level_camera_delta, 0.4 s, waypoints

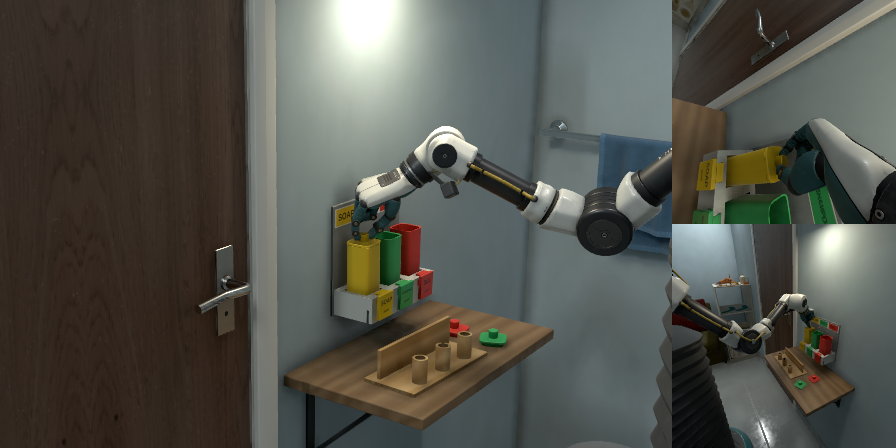R 63 518 1825, -23 92 31, -94 -14 -30, 2, tips 12 38 122, 16 65 125, 6 45 63, -10 43 56, -22 41 51. Base. Camera 753, 0 26 96, 100 -1 0

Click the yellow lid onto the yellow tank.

R503514500500500499498t509537479i509455474m500500500r500500500l501499501 B500500500
